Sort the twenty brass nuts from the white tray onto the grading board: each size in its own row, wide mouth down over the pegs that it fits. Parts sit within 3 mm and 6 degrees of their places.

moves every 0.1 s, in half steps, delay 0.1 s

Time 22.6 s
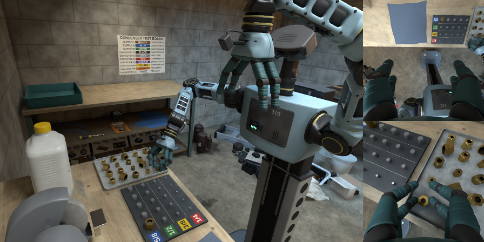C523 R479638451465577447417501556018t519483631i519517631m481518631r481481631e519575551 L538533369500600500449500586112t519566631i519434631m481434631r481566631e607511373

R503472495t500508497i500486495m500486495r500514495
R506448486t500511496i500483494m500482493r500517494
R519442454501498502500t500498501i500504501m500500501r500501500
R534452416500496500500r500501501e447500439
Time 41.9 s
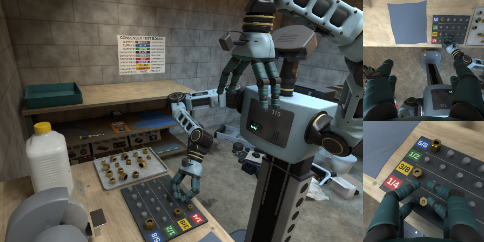C523 R507637402470577444412500547013t519485631i519515631m481515631r481485631e499584504 L538533369500600500449500586112t519566631i519434631m481434631r481566631e607511373

R499484504i500511500m500508498r500492498
R490456509500498500500m500509500r500491500
R468442525500494500500m500507501r500493501
R435452546500488500500
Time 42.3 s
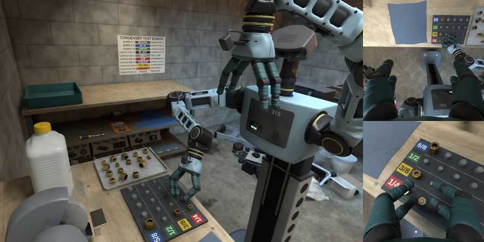C523 R505631403471577443411500546035t519474631i519525631m481524630r481476630e499581507 L538534369500600500449500586112t519566631i519434631m481434631r481566631e607511373

R408474567500482500500
R391490579500478500500m500501501
R385496581498476501500
R385498581498476501500
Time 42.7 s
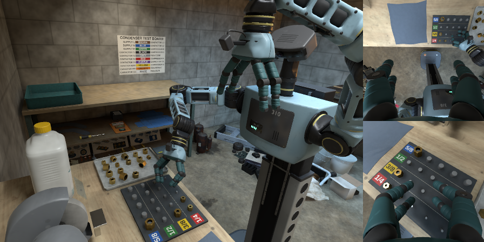C523 R490628413477577441407500537036t519474631i519526631m481526631r481474631e501578520 L538533369500600500449500586112t519566631i519434631m481434631r481566631e607511373

R387498580500478500500e523486560
R387498580500478500500e516488539
R394502576500478500500
R408510567500480500500
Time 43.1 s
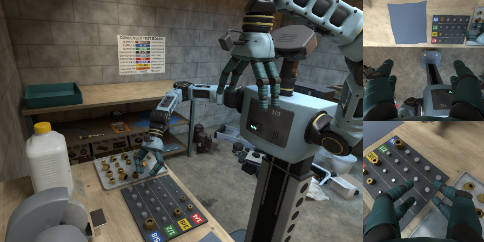C523 R470628427485577438403501524036t519474631i519526631m481526631r481474631e505575532 L538533369500600500448500586112t519566631i519434631m481434631r481566631e607511373

R430518551500484500500
R457524530
R481522514501496502500
hold
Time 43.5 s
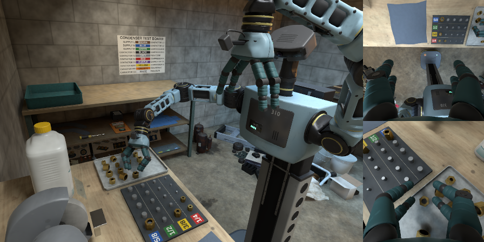C523 R458632436491577436401501515036t519474631i519526631m481526631r481474631e506577533 L538533370500600500449500586112t519566631i519434631m481434631r481566631e607511373

R503504501
hold
hold
hold
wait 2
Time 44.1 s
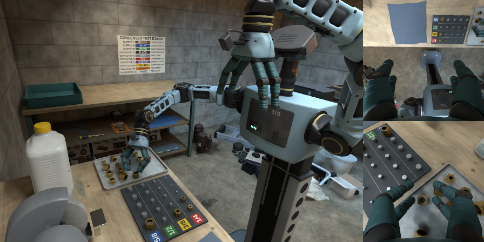C523 R458633436491577437401501515036t519474631i519526631m481526631r481474631e506577533 L538533369500600500449500586112t519566631i519434631m481434631r481566631e607511373

R505496496
hold
hold
hold
R505518496t500505500i500495500m500495500r500504500
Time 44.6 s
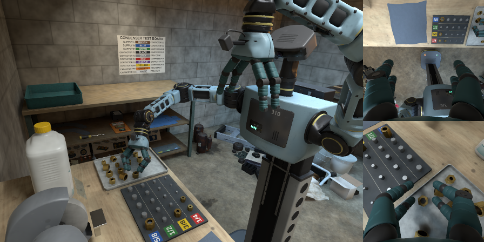C523 R458633436491577437401500515036t519474631i519526631m481526631r481474631e506577533 L538533369500600500449500586112t519566631i519434631m481434631r481566631e607511373

R507532496
R507532496t500505500i500495500m500495500r500504500
Rt500505500i500495500m500495500r500504500
Rt500504500i500496500m500496500r500504500
